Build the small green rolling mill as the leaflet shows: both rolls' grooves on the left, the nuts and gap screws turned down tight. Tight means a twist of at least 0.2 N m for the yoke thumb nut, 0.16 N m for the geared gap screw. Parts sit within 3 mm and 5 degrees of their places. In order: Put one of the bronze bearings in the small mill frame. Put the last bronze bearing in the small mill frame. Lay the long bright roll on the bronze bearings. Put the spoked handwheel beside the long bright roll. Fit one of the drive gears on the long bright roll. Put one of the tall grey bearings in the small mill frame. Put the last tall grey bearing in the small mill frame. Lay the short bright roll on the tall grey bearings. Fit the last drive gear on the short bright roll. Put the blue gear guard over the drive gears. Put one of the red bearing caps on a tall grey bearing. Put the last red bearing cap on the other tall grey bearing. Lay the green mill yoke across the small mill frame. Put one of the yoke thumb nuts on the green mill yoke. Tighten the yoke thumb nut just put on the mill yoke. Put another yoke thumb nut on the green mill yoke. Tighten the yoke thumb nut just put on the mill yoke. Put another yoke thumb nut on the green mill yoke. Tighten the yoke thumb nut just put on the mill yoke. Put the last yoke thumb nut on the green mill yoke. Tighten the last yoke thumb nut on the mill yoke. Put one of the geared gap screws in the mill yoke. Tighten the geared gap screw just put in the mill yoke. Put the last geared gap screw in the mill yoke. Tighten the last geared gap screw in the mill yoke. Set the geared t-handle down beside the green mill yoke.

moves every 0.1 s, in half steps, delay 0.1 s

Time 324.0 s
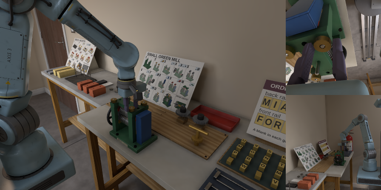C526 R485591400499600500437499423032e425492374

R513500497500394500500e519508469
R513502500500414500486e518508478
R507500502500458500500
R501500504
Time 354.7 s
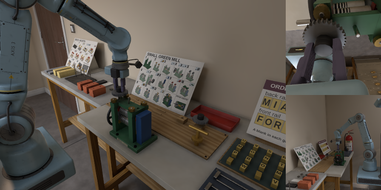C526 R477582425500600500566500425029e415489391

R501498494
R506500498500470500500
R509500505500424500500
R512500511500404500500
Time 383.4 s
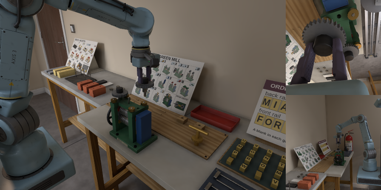C526 R495569408500600500427500432029e425492374

R477554488501494502500
hold
R498498501500500500500
hold
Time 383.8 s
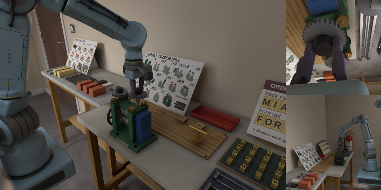C526 R492576406499600500429499429029e425492373

hold
R502502499502500499500
R502506499
R502508499503500500500
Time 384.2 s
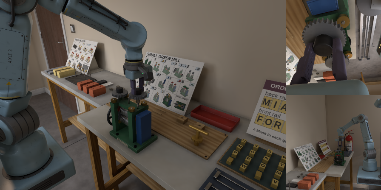C526 R492577406499600501429500429029e425492373

R500508500
R500508500
R500508500
R500506500e507502492
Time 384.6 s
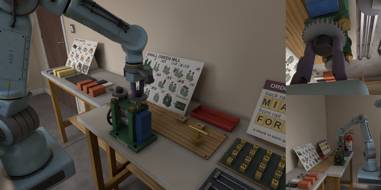C526 R492579406499600502429500429029e426492373

R500506500
R500508500
R500508500
R500506500
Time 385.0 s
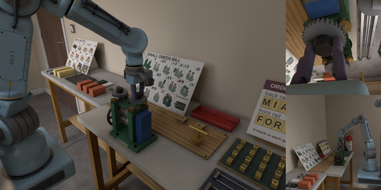C526 R492581406499600502429500429029e428493372

R500506500502500499500
hold
R500498500
hold
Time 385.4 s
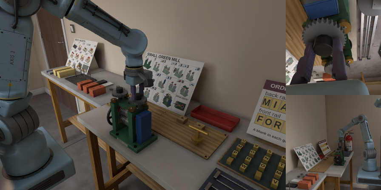C526 R492582406499600502429500429029e428493372

hold
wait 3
R498498504502542499500
R495498509501584502500
R496498511501598502500
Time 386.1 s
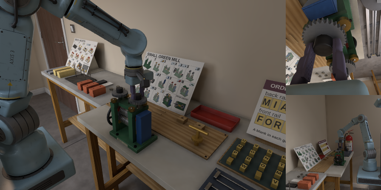C526 R491582407499600502411500455029e427492374

R497498512501598502500
R500498513500598503500
R502498512498600504500
R504498512500598503500
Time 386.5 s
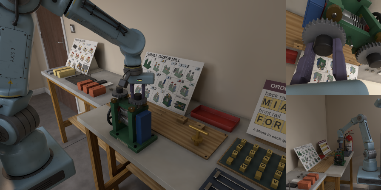C526 R491582410500600502404499528029e425492378

R506498511500600503500
R508498509501600504500
R508498507501598504500
R509498505501602504500
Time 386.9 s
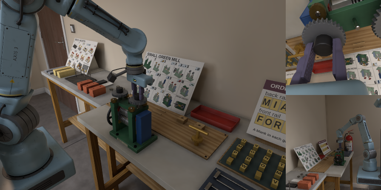C526 R493582412500600502450499587029e426492381

R512498503501604504500
R511498501501604504500e511504507
R512498498500604503500
R510498497500604503500
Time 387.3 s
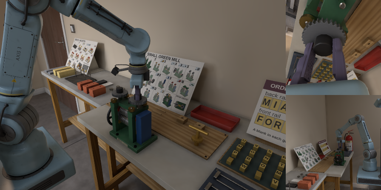C526 R496582412499600501527499596029e428493384

R511498494500604503500
R508498491500606503500
R507498489500608503500
R504498489500608503500
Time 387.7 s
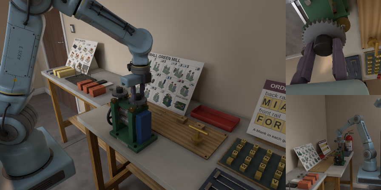C526 R498582410500600502588500547029e428493387

R501498489499610506500
R498500488499608506500
R496500488501608504500
R494500489501608504500
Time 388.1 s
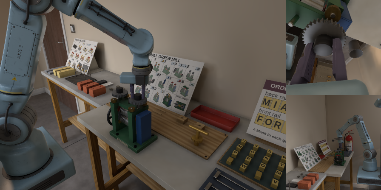C526 R498582407499600501594501466029e427493389

R492500491501606504500e494498502
R489500493501604504500e493498501
R489500496501602504500
R491502495500582503510
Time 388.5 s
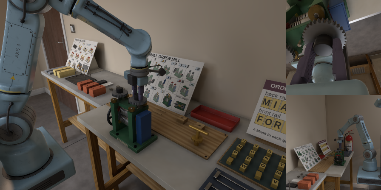C526 R496582405499600501541501409029e425492390

R498500494501538502509
R503500495501486502500
R510500500500436500500
R513500507500406497500
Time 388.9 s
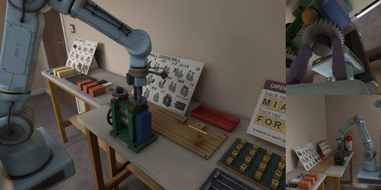C526 R496582404499600501546502411038e426492390

R513500510500394497500
R510500512502394499500
R508500517500394500500
R505500516500392497500e511502488
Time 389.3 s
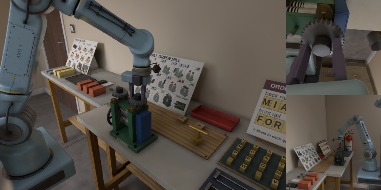C526 R499582407498600501596502472038e428493389

R501500517500392497500e506502485
R497500515500394497500e504502489
R494500518500392497500e502500490
R491498515499394498500
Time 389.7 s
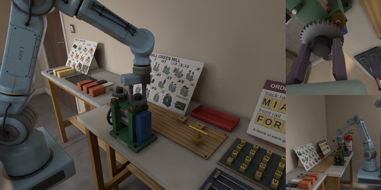C526 R498582411499600501586500552038e429494386

R489500512499394498500
R485500510500394497500
R484500505500394497500
R484498503500396497500
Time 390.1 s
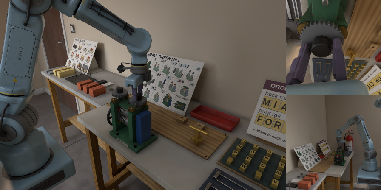C526 R495582413500600501521499598038e428493384

R484500500500398500500
R485500497499398498500
R485500494500400497500
R485500491502400499500e494496479
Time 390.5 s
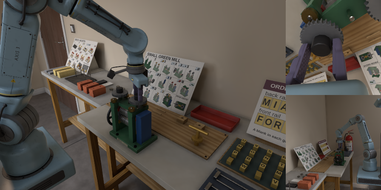C526 R492582412500600501447499585038e426492382

R488500489502400499500e495498478
R492500486500402497500e495498484
R493500488500404497500e493498485
R496500485500402497500e497500484
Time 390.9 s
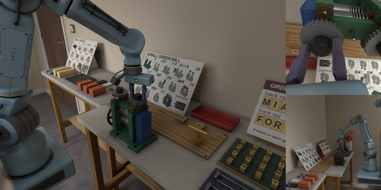C526 R490582410499600502403499526038e425491377

R500502484499402498500
R502500483499402498500
R506500485502402499500
R507500487502402499500
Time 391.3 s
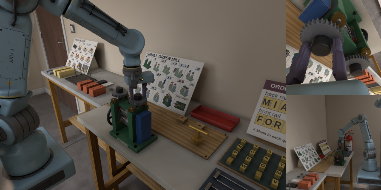C526 R490582406499600502412500452038e426492374

R511500488502402499500
R512500490500398497500e519510472
R515500493500396497500
R514500499500400500486
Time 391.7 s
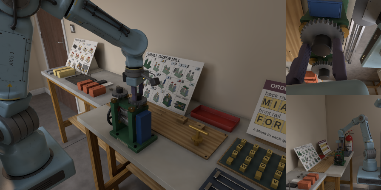C526 R493582404499600502470502405038e429494368

R511502504500434500500
R505502503500476500500
R501500502500496500500
hold
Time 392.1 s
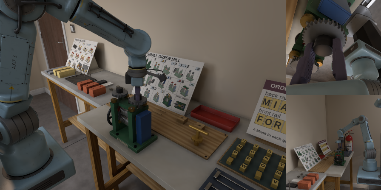C526 R495582405498600502500502400029e432495366

hold
R498500501500500500490
hold
hold
R494500502500546500500
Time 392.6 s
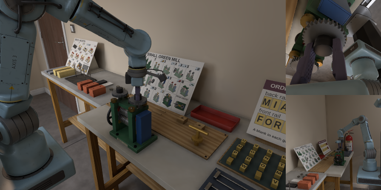C526 R495582405499600502500502400029e432495366

R488500504500592500500
R488500507500606503500
R489500509500604503500
R490500510500604503500
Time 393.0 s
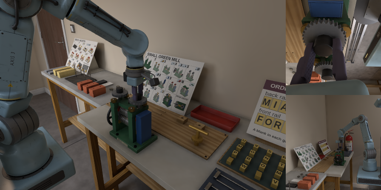C526 R492582406499600502432501427029e428493372

R493500511498600501500
R494500512498598501500
R497498512500600503500
R500498513500600503500
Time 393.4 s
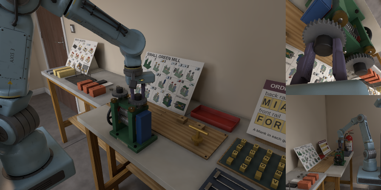C526 R491582408500600502400500495029e426492377

R503498513500598503500
R504498512500600503500
R506498511501600502500e506502508
R508498509501600502500
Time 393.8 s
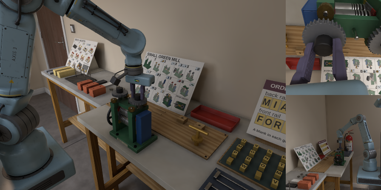C526 R492582410500600501418499557029e426492380

R511498507501600504500
R512498506501600504500
R512500503501602502500
R513500500501604502500
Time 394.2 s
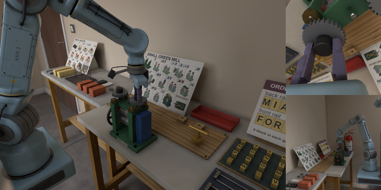C526 R494582412500600501491499600029e427492383

R512500498501604502500
R512500496501604502500
R511500494501602504500
R508500491501606504500
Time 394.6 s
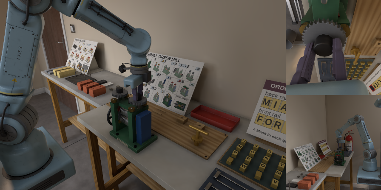C526 R497582411499600501565500576029e429493386

R507500489500606503500
R504500489500608503500
R503500488500608503500e498500504
R500500487500608503500
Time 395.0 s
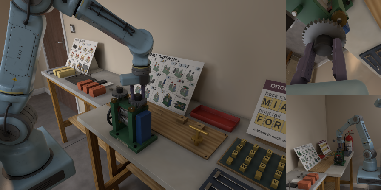C526 R498582408500600501600500505029e428493388

R497500487501610504500
R494500489501608504500
R492500491501606504500
R489500493501604504500
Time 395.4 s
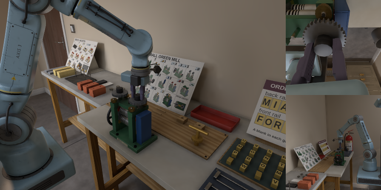C526 R497582406500600501571501430029e426493390

R488500494501604504500
R489500496501592504510
R495500494503552503509
R501500494501502502500
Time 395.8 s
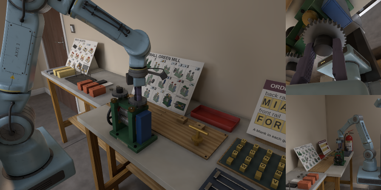C526 R495582405499600502517502402037e424492391

R509498498500450500500
R514500504502412499500
R513500507500398497500e516504485
R512500511500394497500
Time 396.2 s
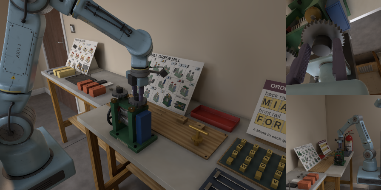C526 R497582405499600501566502425038e427493390

R511500514500392497500
R508500517500392497500
R503498516500392497500
R500500516499392498500
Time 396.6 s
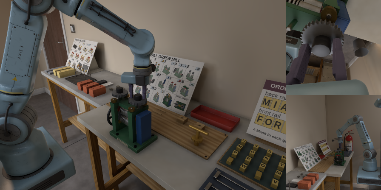C526 R499582408499600501600501498038e429493388

R497500518499394498500
R493500516502394499500
R490500513502394499500
R488500510500394497500
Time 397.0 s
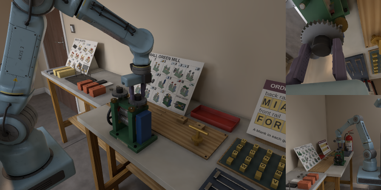C526 R498582412499600502569499572038e429493386

R485500510500394497500e496496483
R484500505500394497500e495496481
R486500501500394497500e493496485
R484500500499394498500e490496488
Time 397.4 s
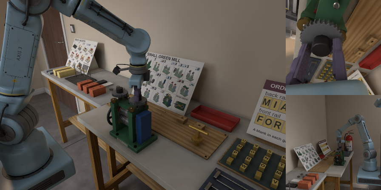C526 R494582413499600502496498600038e428493383

R483500495499398498500e489496486
R484500493500402497500e490496485
R487500490500402497500
R490500488500402497500
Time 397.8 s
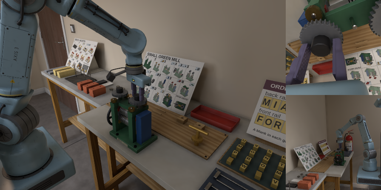C526 R491582412500600502427499568038e426492380

R493500488502404499500
R494500487502404499500
R497500484499404498500
R500500484499402498500
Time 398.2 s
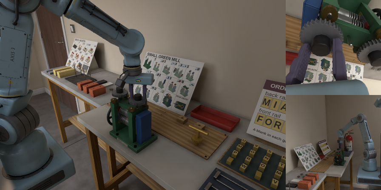C526 R490582408499600502400499501038e425491377

R503500485500402497500
R506502485502402499500e508504475
R507502487502402499500e513508472
R513500487502400499500
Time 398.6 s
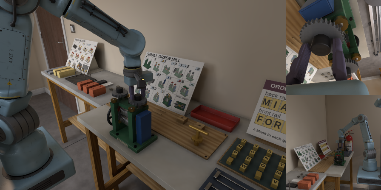C526 R491582405499600502427501432038e427492372

R515498493500396497500
R516500497500396497486
R511502501500426500500
R505500503500468500500
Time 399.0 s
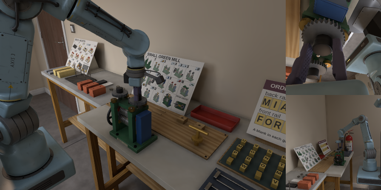C526 R494582405499600502488502401029e431495367

hold
hold
R494500502500546500500
R489500506498592501490
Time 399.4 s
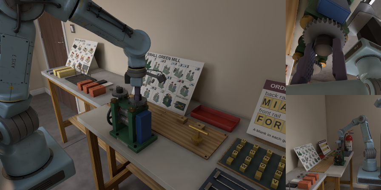C526 R494582405499600502477502403029e430494368

R488500507500604503500
R489500509501604502500
R493500511501600502500
R494500512500600503500
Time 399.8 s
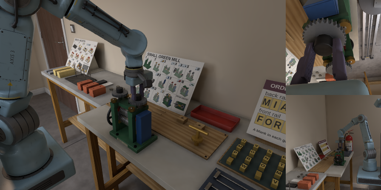C526 R491582406499600502415501448029e427492374

R497500512500598503500
R497500512500596503500
R500500513500596503500e502500512
R503500513500598503500e505502509
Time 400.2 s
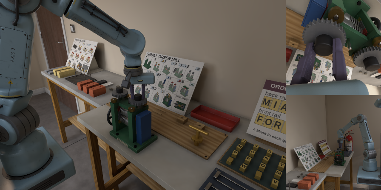C526 R491582409500600502402500519029e426492378

R504500512500598503500
R506500511500600503500
R508500509501602504500
R511500507501602504500
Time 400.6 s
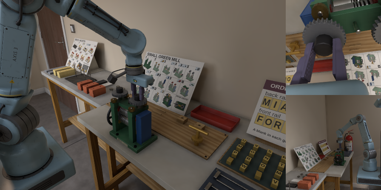C526 R493582411500600501443499582029e426492381

R511500504501602504500
R512500503503602503500
R511500501501602502500
R512500498501602502500
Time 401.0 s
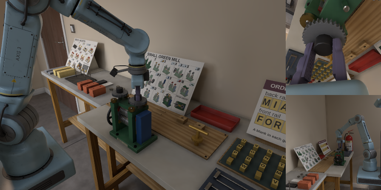C526 R495582412500600501516499599029e428493384

R511500494503606503500
R509500492503606503500
R508500491500606503500
R505500491500606503500
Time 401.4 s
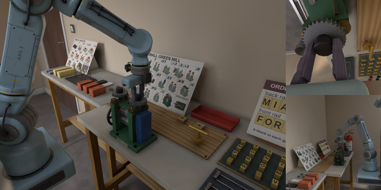C526 R498582410499600501583500556029e428493387

R504500489500608503500e501500504
R501500489500608503500
R498500488501608504500
R496500488501606504500
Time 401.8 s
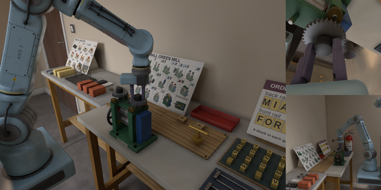C526 R498582407499600501597501477029e428493389

R492500491501606504500
R491500492501606504500
R489500493501606504500
R489500496501604504500
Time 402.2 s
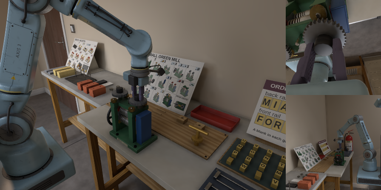C526 R496582405499600501551501414029e425492391

R491500495503580503510
R496500495501538502509
R503500495501486502500
R510500500502434499500
